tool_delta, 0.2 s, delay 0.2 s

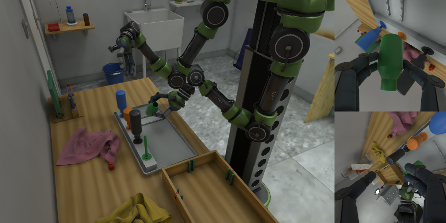R -185 465 972, 6 70 -72, 24 69 69, 56, tips 0 -37 145, 12 36 147, -12 36 147. L -65 626 908, -87 46 18, 15 59 -80, 41, tips 0 30 145, 12 -29 146, -12 -28 146. Base. Camera 786, 0 58 81, 100 0 0

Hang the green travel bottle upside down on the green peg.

R500500500500500500501t500500500i500501500m500500500 L464474505519477441485t500490497i500507499m500508498 B500500500
